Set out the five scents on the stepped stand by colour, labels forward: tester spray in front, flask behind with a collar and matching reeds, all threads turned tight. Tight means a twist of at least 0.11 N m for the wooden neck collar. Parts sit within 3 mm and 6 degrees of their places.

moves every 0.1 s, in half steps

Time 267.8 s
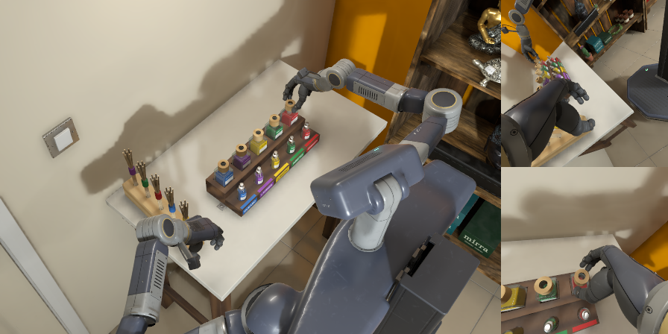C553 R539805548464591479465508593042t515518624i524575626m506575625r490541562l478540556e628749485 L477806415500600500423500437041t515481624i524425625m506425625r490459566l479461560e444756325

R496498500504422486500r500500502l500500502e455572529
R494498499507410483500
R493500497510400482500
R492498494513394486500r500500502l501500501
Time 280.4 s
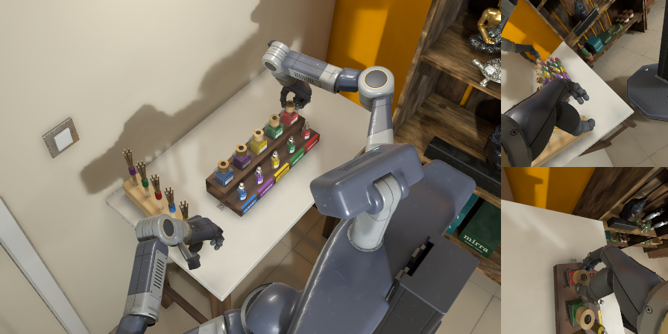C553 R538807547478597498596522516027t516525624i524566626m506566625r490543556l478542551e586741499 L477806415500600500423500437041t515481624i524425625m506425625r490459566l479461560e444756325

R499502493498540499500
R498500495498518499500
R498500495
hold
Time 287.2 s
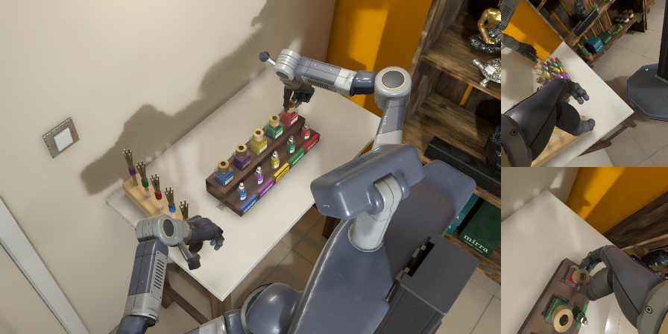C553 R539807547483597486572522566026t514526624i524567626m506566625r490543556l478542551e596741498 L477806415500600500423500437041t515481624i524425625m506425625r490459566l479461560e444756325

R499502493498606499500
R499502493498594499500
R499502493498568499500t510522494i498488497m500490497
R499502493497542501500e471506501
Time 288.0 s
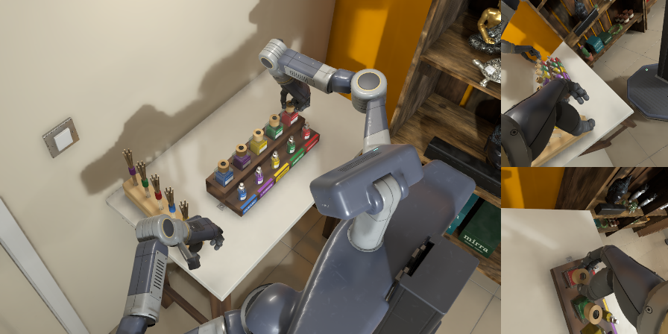C553 R538808547478598501598522498025t511527624i525567626m506566625r490543556l478542551e583744499 L477806415500600500423500437041t515481624i524425625m506425625r490459566l479461560e444756325

hold
Rt508514497i498492498m499494498 L499490502t500503500i500497500m500497500
R498502499t501502500i500498500m500499500 L499466508500496500500e496476509
Rt500499500i501501500m500501500e493506501 L498440521500492500500m500497500e494460519
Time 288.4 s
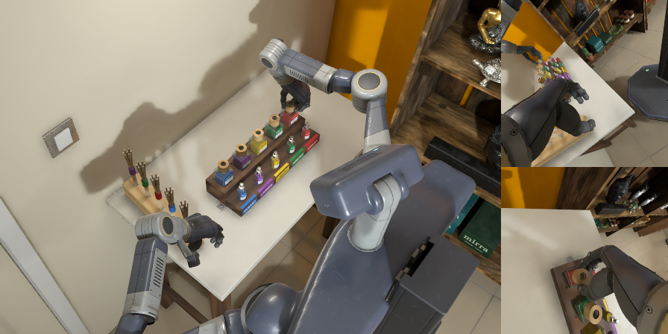C553 R538808547478598501598522498026t510526624i526567626m506566625r490543556l478542551e583744499 L476802416500600500423500436045t515483624i524423625m506423625r490459566l479461560e443754326

R501500498t500497500i500502500m501503500 L494420539500486500500e494450534
R501494498t501497500i500503500m500504500 L491410553500482500500e495446543
R501484498t502494500i499506500m500507500r500499501l500499501 L483410560500478500500e498446551
R501466498t503492500i499509499m500509500r500499502 L468424565500474500500e500452550
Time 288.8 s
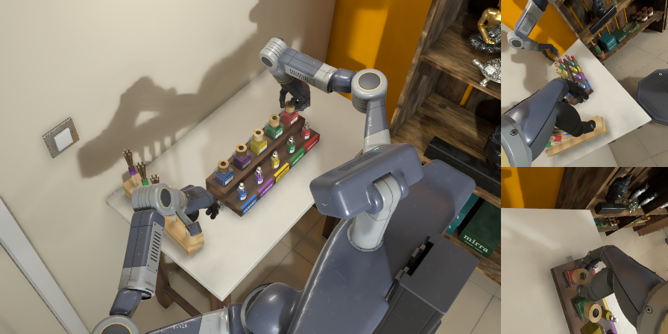C553 R538807547477597501597523498034t511522624i526572626m506570625r490543556l478542551e583744499 L474783427500600500433500426047t515484624i524422625m506422625r490459566l479461560e442742334

R501446498500496500500t503494500i498506499m500506500r500498506l501498505 L446450570502468501500e501466548
R494436499501488498500m500503500r500499504l501499504 L430476572502464501500e501478548
R482442506502472496500t502499500i499500500r500499507l501499506 L423496569500464500500e501488548
R473454512500456496500t501500500r500499505 L428510561500468500500e501500544
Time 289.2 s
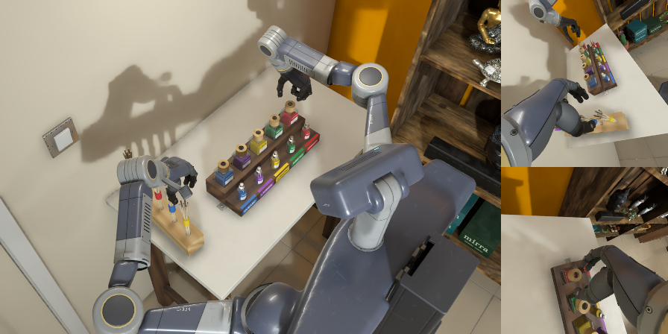C553 R536794548479598499597521509046t514516624i524577625m506576625r490541562l478540556e582737498 L459777443501600500454500411047t515484624i524422625m506422625r490459566l479461560e443736345

R464468517501440494500t501500500r500499504l500499504 L448520541501478503500e500506530
R459478519503428493500 L469522522501488503500e499508517
R457482519505424493500r500500501 L489512506502494501500
R457482519505424493500e491504501
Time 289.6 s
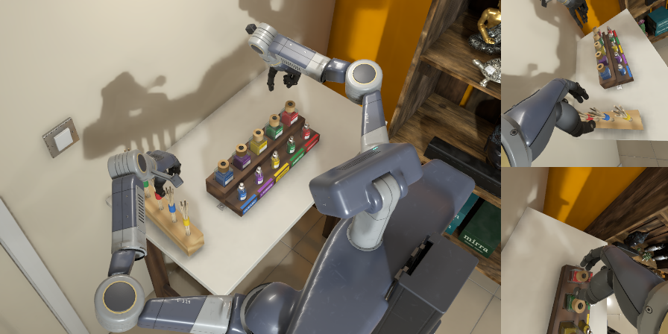C553 R528789552487599491581516556046t515516624i524577625m506576625r490540566l478539560e578734497 L451780450500600500465500407047t515484624i524422625m506422625r490459566l479461560e443737350

R455482518506424496500e498514504
R455486520506424496500e505520504
R456486521508424497500 L501498498
R457486519507424499500
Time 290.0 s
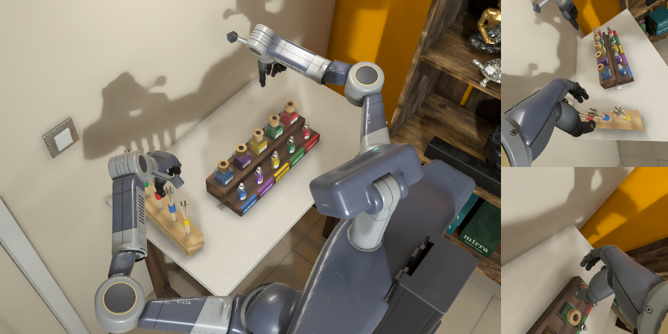C553 R518786557497599490536510593046t515516624i524577625m506577625r490540566l478539560e579736498 L451780450500600500465500406047t515484624i524422625m506422625r490459566l479461560e443737349

R458488517507424499500
R458492517509424499500e509512504
R458498517508424501500e507520505
R460506518507428503500e502530505
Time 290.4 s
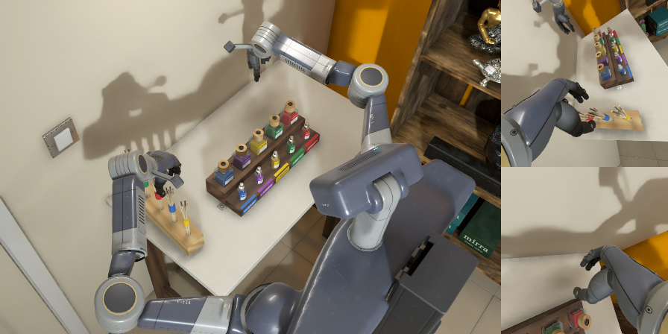C553 R508784562502600495478505597046t515516624i524577625m506577625r490540566l478539560e582739498 L451780450500600500465500406047t515484624i524422625m506422625r490459566l479461560e443737349

R462520517507432505500e498538506 L501500498
R468526513505442504500
R479524508503460503500
R489516504503478503500
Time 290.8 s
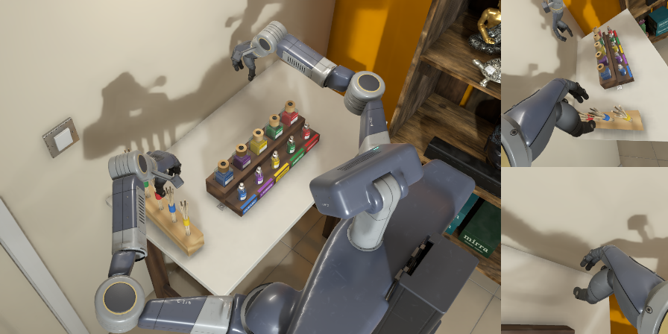C553 R501789565501600500440501580046t515516624i524577625m506577625r490540566l478539560e580747499 L451780450500600500465500406047t515484624i524422625m506422625r490459566l479461560e443737349

R496506498502492501500
R502500496
R502498496500500500500
hold
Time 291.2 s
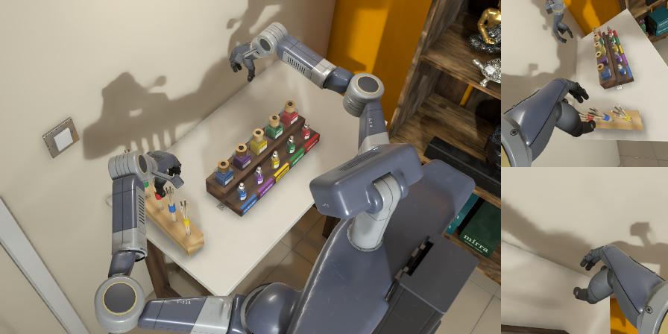C553 R500790566500600500436500577046t515516624i524577625m506577625r490540566l478539560e580748499 L451780450500600500465500406047t515484624i524422625m506422625r490459566l479461560e443737349

hold
L500510496t500492500i500507500m500507500
L500522496t500487500i500512500m500512500
L500538496t500488500i500512500m500512500
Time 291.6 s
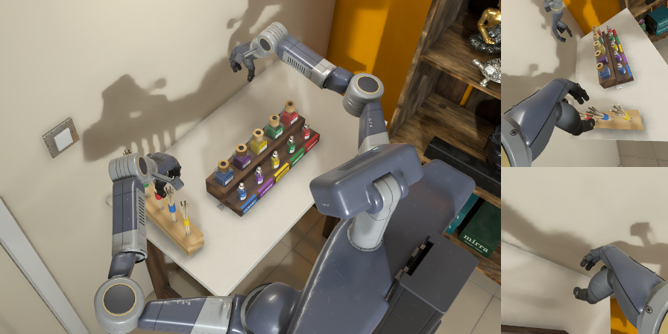C553 R500790566500600500437500577046t515516624i524577625m506577625r490540566l478539560e580748499 L451783450500600500465500407035t515478625i524428626m506428625r490459566l479461560e442738349

L500548496t500489500i500513500m500512500
L499542497t501498499i499502499m500502499r500500499e497518501
L501528498t501492498i499504499m500504499r500500498l500499498
L502512496t501487496i499506498m500506497r500500497l501500497
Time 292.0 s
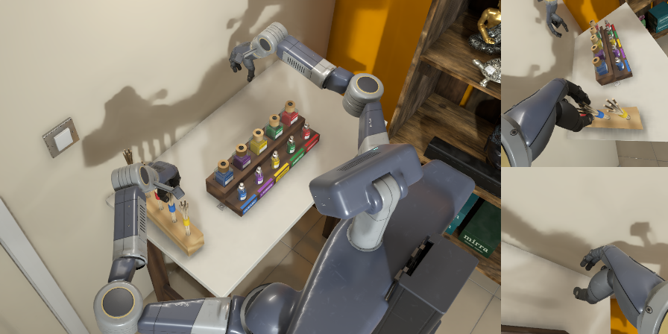C553 R500790566500600500437500577046t515516624i524577625m506577625r490540566l478539560e580748499 L451792450500600500465500406017t515469624i523437625m506436625r490459566l479461559e442742349

Lt501484495i499508498m500508497r500500497l501500497
Lt501487496r500500497l501499497
L501498498t501487496i499507498m499507498r500500497l501500498
Lr500500497l500500498
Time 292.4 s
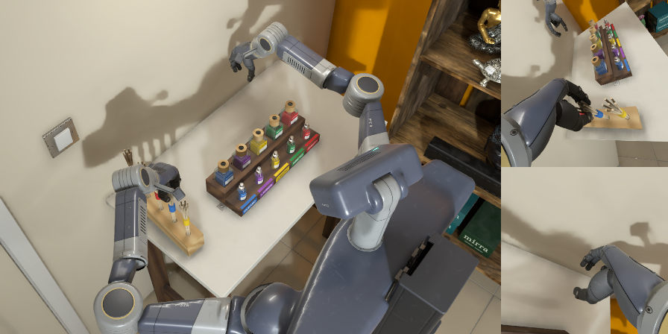C553 R500790566500600500437500577046t515516624i524577625m506577625r490540566l478539560e580748499 L451792449500600500465500407013t515466623i524439625m507438624r490459562l479460556e442743348

Lr500500497l500500498
hold
Lt501486496i499508498m500507497r500499497l500499498
hold
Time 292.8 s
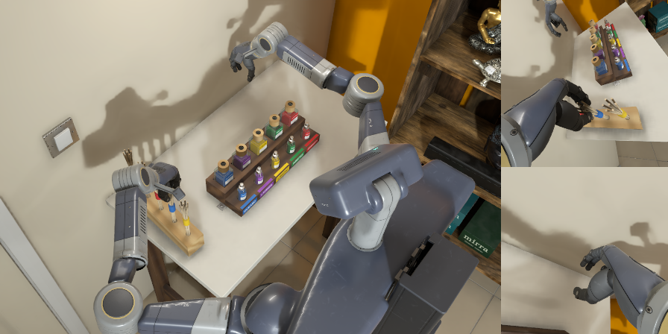C553 R500790566500600500437500577046t515516624i524577625m506577625r490540566l478539560e580748499 L451792450500600500465500406012t515466623i524439625m506438625r490459559l479460553e442743348

hold
Lr499499498l500499499
L499498497
hold
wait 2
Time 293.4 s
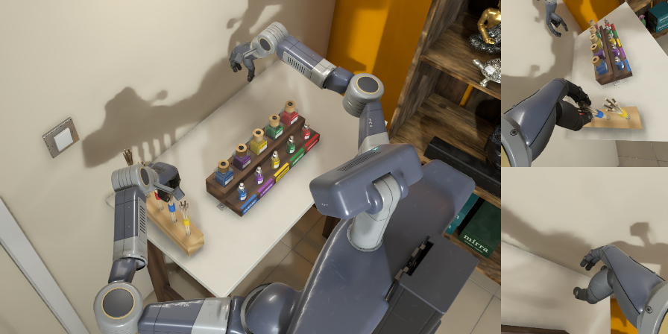C553 R500790566500600500437500577046t515516624i524577625m506577625r490540566l478539560e580748499 L451792450500600500465500406012t515466624i524440625m506438625r490458556l478459551e442743348

L502486496
L502468496
L502444496
L503428499e507464509
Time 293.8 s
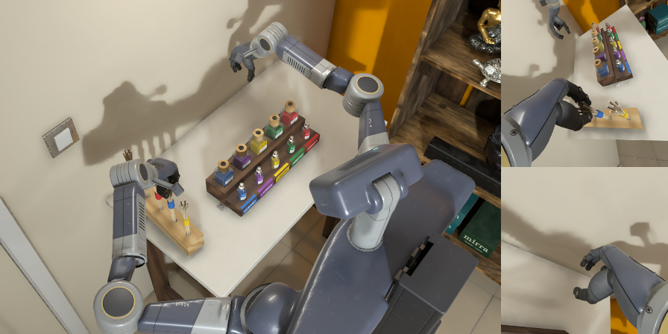C553 R500790566500600500437500577046t515516624i524577625m506577625r490540566l478539560e580748499 L451785449500600500465500406012t515466624i524440625m506438625r490458556l478459551e442740348

L503432499
L504446502500502500500
L514458513498512499500
L529462528500524500500
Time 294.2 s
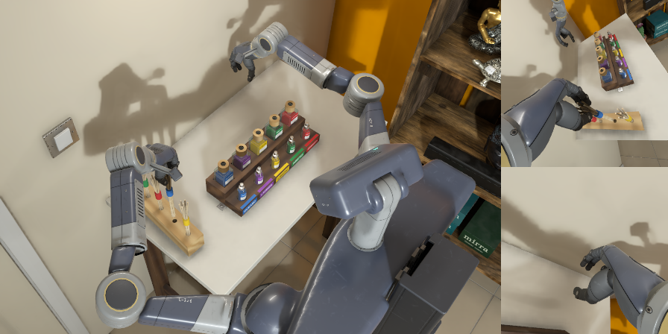C553 R500790566500600500437500577046t515516624i524577625m506577625r490540566l478539560e580748499 L452772451500600500461500408012t515466624i524440625m506438625r490458556l478459551e444734352

L549452549500540500500e518492584
L564440564500552500500e535484617
L574438575499552502500e553484631
L579446580499542502500e570484632
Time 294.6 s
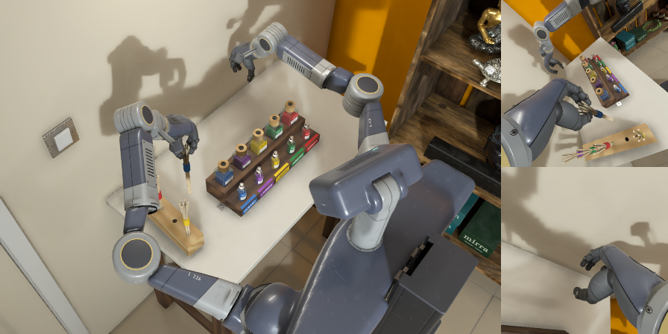C553 R500790566500600500437500577046t515516624i524577625m506577625r490540566l478539560e580748499 L465761465500600500432500427012t515466624i524440625m506438625r490458556l478459551e451731375

L582458583500526500500e583482620
L581470580500512500500e590486604
L568482566502504501500e581492580
L549496547
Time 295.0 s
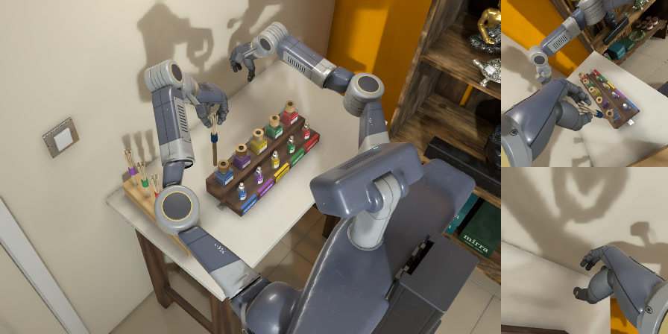C553 R500790566500600500437500577046t515516624i524577625m506577625r490540566l478539560e580748499 L482754483500600499422499437012t515466624i524440625m506438625r490458556l478459551e469728397

L527510524
L510518507
L501514498t502486495i498508497r500499499
hold
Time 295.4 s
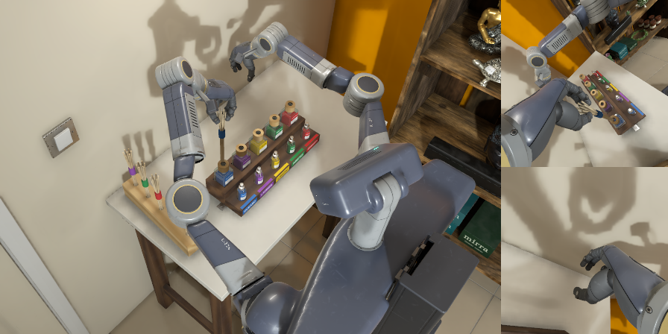C553 R500790566500600500437500577046t515516624i524577625m506577625r490540566l478539560e580748499 L486756487500600499423499437012t515466624i524440625m506438625r490458556l478459551e472729401

hold
hold
hold
hold
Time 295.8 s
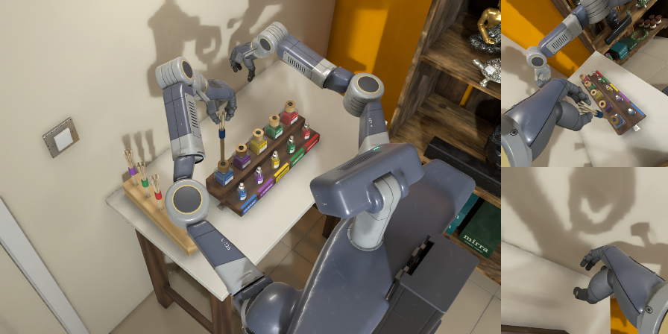C553 R500790566500600500437500577046t515516624i524577625m506577625r490540566l478539560e580748499 L486756487500600500423500437012t516466624i524440625m506439625r490457556l478459551e472729401

hold
hold
L501498494
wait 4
L502504494
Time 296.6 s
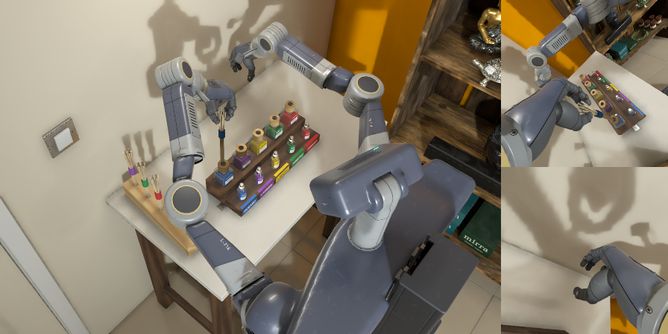C553 R500790566500600500437500577046t515516624i524577625m506577625r490540566l478539560e580748499 L486756487500600500423500437012t516466624i524440625m506439625r490457556l478459551e472729401

L503508493
L503510493
L504514495
L504518495
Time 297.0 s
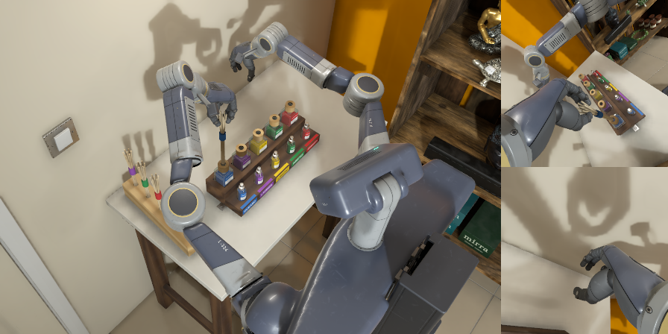C553 R500790566500600500437500577046t515516624i524577625m506577625r490540566l478539560e580748499 L486759486500600500423500437012t516466624i524440625m506439625r490457556l478459551e470731400

L500520496
L500516496
L502510496
L502506494
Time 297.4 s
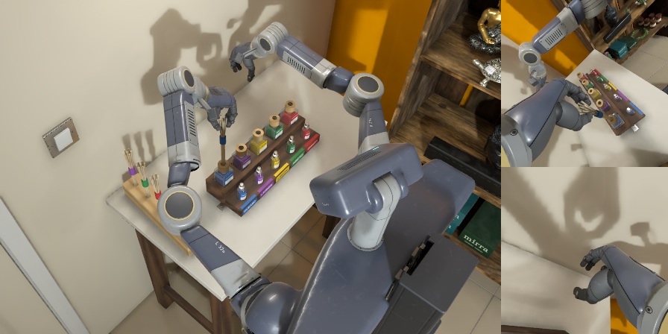C553 R500790566500600500437500577046t515516624i524577625m506577625r490540566l478539560e580748499 L486763486500600500423500437012t516466624i524440625m506439625r490457556l478459551e468733399

hold
L500498496
hold
L500500496
L500508496
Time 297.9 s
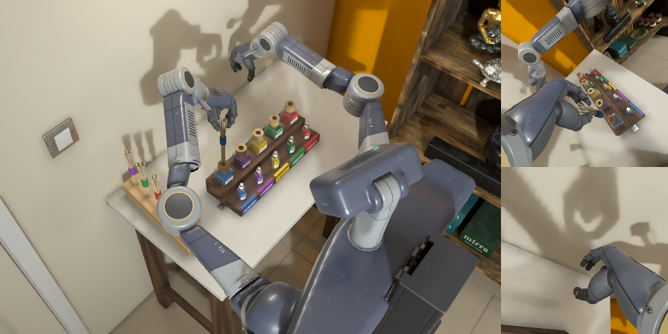C553 R500790566500600500437500577046t515516624i524577625m506577625r490540566l478539560e580748499 L486763486500600500423500437012t516466624i524440625m506439625r490457556l478459551e468733399

L500520496
L500536496501500498500e489516495
L498550495
L498556495501500498500
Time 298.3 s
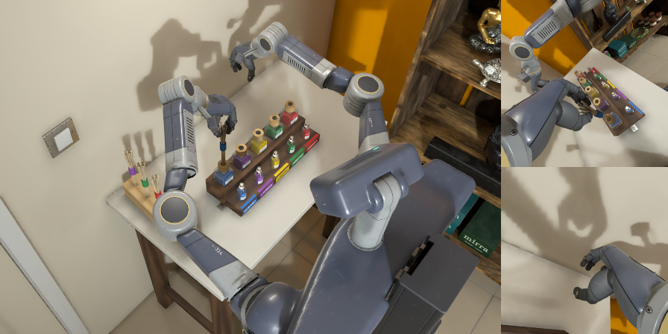C553 R500790566500600500437500577046t515516624i524577625m506577625r490540566l478539560e580748499 L486771486500600500423500437012t516466624i524440625m506439625r490457556l478459551e465737397

L498554495
L500540496
L500526496
hold
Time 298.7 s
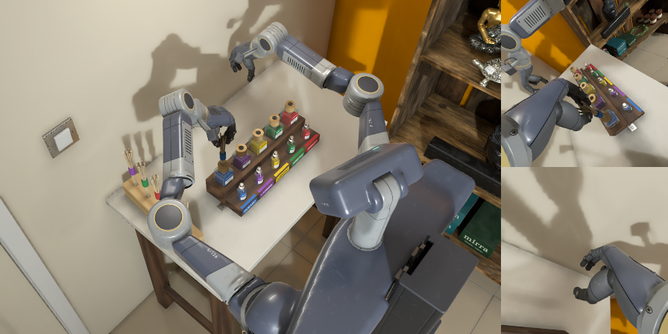C553 R500790566500600500437500577046t515516624i524577625m506577625r490540566l478539560e580748499 L486780486501600500423501437012t516466624i524440625m506439625r490457556l478459551e462742396

L502502496501500498500
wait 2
Rt500499500i500501500m500502500 L500500496t501489497i498507498m500505499
Lt500496499i499502499m500502499
Lt500501500i500499500m500499500
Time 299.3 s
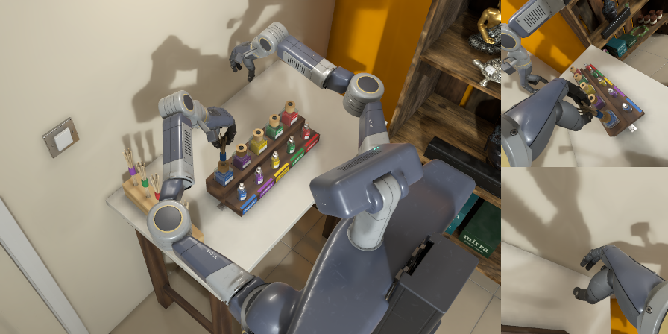C553 R500790566500600500437500577047t515516624i524578625m506578625r490540566l478539560e580748499 L486781486502600500423502437013t515467624i523439625m506438625r490457556l478459551e462743396

Lt500502500i501498500m500498500
Lt500503500i500497500m500497500
Lt500504500i500496500m500496500
L502496496t500511500i500489500m500490500r500502504l500501502
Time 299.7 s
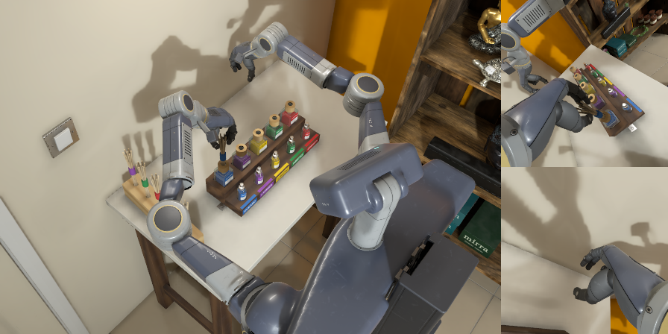C553 R500790566500600500437500577048t515516624i524578625m506578625r490540566l478539560e580748499 L486781486502600500423501437021t515471624i524435625m506434625r490457556l478459551e462743396

R501494494 L502494496t500510500i500490500m500491500r500501504l501502505
R492484483500496500500 L502484496t500508500m500493500r500502507l500501504
R479472467500492500500 L500472496i500497500
R458474441500486500500 L500452496r500500504l500500502e514472508
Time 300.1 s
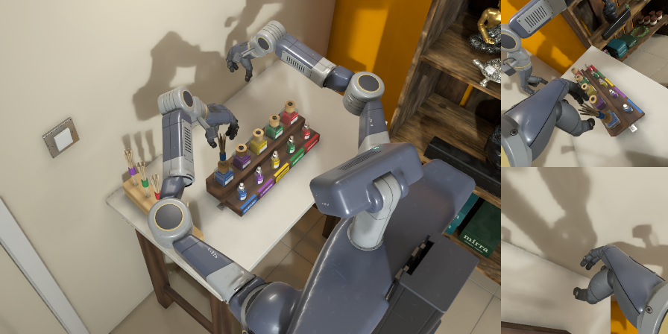C553 R497787561500600500433500575048t515516624i524578625m506578625r490540566l478539560e580747499 L486777486502600500423502437039t515480624i524426625m506426625r490460563l478460556e462741396

R441480418500480500500 L496434494r500500502e519462506
R431484403500474500500e477488497 L482434486502492501500r500500502
R427486397500474500500 L463446474500484500500r500500502l501500502
R424488393500474500500 L436470457500474500500
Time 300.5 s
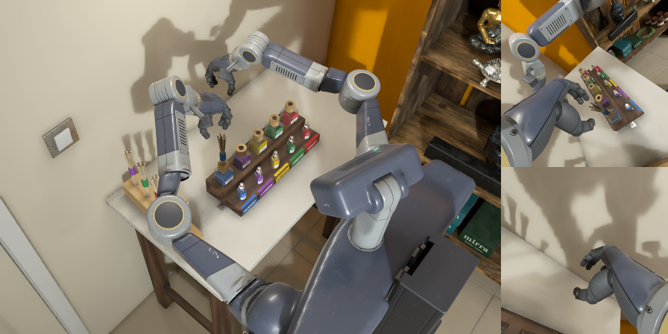C553 R481784540500600500420500561048t515516624i524578625m506578625r490540566l478539560e577744499 L480764483501600501428502430040t515481624i524426625m506425625r490460565l478460558e462734394

R423488395500472500500e455496494 L414492446500464500500r500500501e445490426
R423488395500472500500e449494491 L404506439500460500500l500501501e445492415
R425486396500474500500e445496487 L401512436500458500500e452496414
R427488397500474500500e439498485 L401512436500456500500e462500416
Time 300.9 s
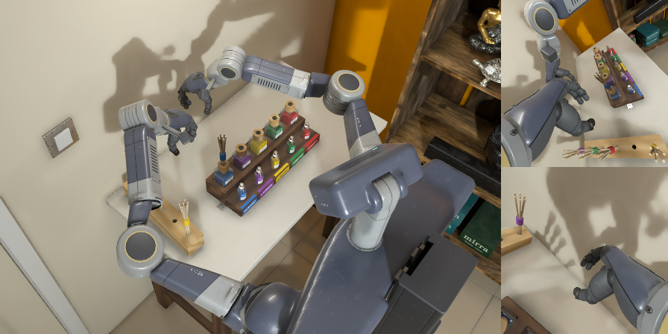C553 R464781517501600500410500543048t515516624i524578625m506578625r490540566l478539560e566743497 L458765469501600501454501411040t515481624i524426625m506425625r490460566l478461559e450732375

R427488397500474500500e435498479 L400512438499458502500e472498423
R427486397499474502500e430498475 L400512438499458502500e480498430
R427488397499472502500e428500469 L403516437500458500500e484498436
R427488397500472500500e422500463 L413528439500462500500e487506440
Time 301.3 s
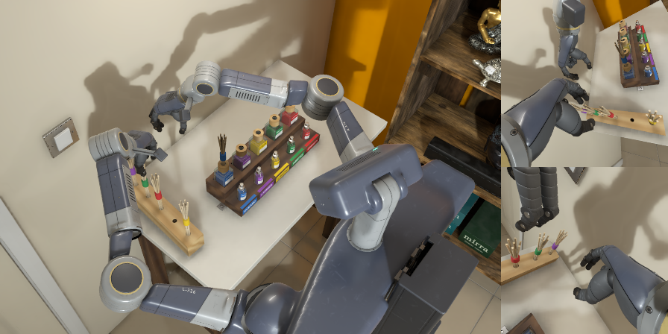C553 R447779494500600500403500522048t515516624i524578625m506578625r490540566l478539560e552742491 L436769456500600501485501401040t515481624i524426625m506425625r490460566l478461559e445731357

R426488399500474500500e421500455 L424546444500464500500e489514445
R431492403500476500500e425502451 L438574447498470499500e491526450
R439498413499478502500e432504449 L451598451499474502500e489536454
R457508438499484502500 L462614456499478502500e489548459
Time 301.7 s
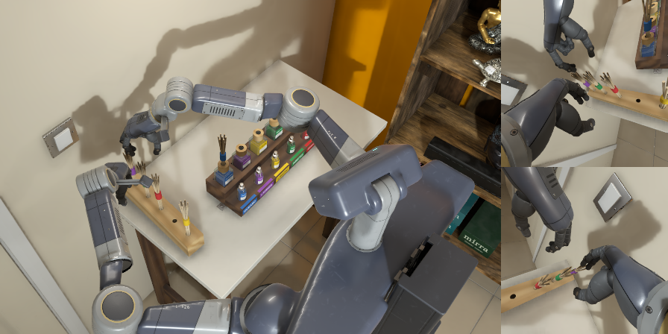C553 R432778474500600500400500505048t515516624i524578625m506578625r490540566l478539560e536742481 L422788444500600500507500400040t515481624i524426625m506425625r490460566l478461559e443736344

R476516464500490500500 L471616461500482500500e492548468
R492512483 L481590472500486500500
L489556485499492502500
L497526492
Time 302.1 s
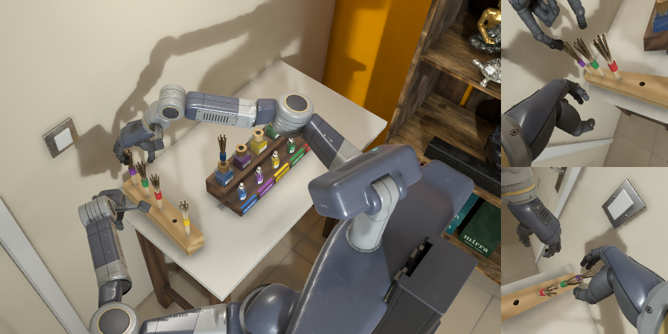C553 R429780471501600500400501502048t515516624i524578625m506578625r490540566l478539560e532743477 L418805439500600500516500401040t515481624i524426625m506425625r490460566l478461559e442744339

hold
hold
hold
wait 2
R506498502 L505496504
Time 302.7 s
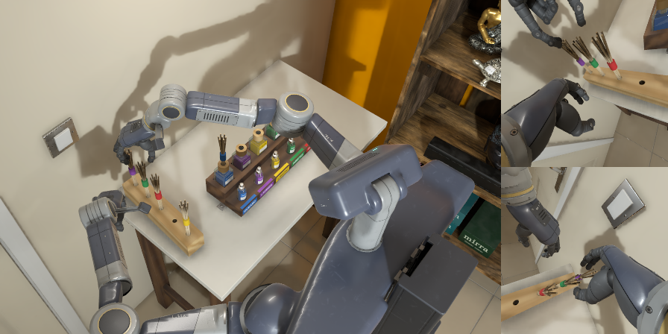C553 R430780471501600500400501502048t515516624i524578625m506578625r490540566l478539560e532743478 L418806439500600500516500401040t515481624i524426625m506425625r490460566l478461559e442745338

hold
hold
hold
R504510502499498502500t500505500i500495500m500495500
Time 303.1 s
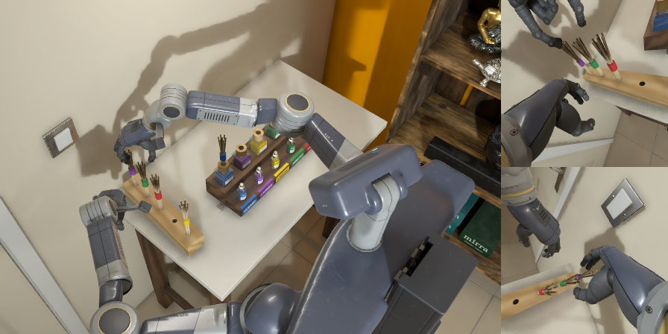C553 R430780471500600500400500502048t515516624i524578625m506578625r490540566l478539560e532743478 L418805439500600500516500401040t515481624i524426625m506425625r490460566l478461559e442745339

R507522503t500512500i500488500m500488500
R507538503t500512500 L504498502
R504550500t500511500i500488500m500488500
R503542499t500509500i500495500m500493500
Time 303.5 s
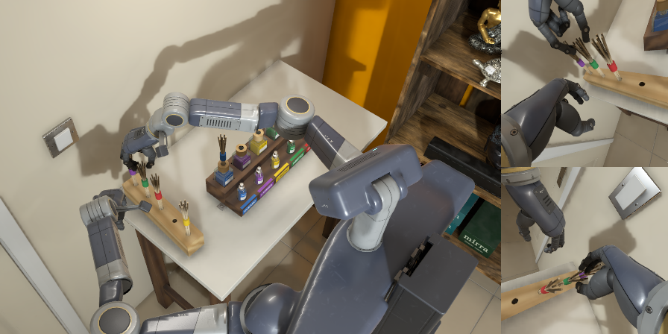C553 R430790472500600500400500501020t515529624i524564625m506564625r490540566l478539560e534748480 L418805439500600500516500401040t515481624i524426625m506425625r490460566l478461559e442745339

R503528499t500503500i500495500m500495500
R503512499t500503500i500496500m500496500
R504502500t501502499i500498499m500498499
R504498500t501509497i499497498m500497498r500500498l501500498
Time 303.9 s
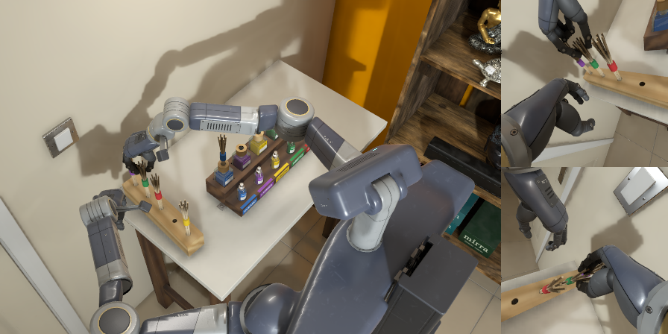C553 R430792471500600500400500501015t515531624i524561625m506561625r490540566l478539560e534750480 L418805439500600500516500401040t515481624i524426625m506425625r490460566l478461559e442745339

Rt502516495i499494498m499494497r500500497
Rt501515495l501501497
Ri499492498m499493497r500500497
Rt501514495r500500497l501500497
